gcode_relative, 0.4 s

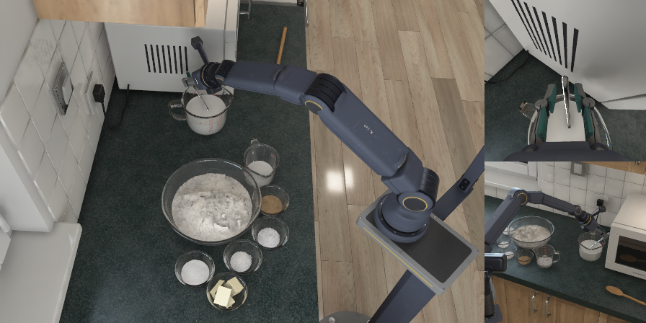R 777 113 132, 72 -8 -69, -11 -99 0, 32. Camera -53 741 1182, 41 -42 -81, -68 -74 4

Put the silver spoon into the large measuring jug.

G91 G1 X-43.1 Y-0.5 Z34.9 A0.0 B-0.2 C0.0 S72.3
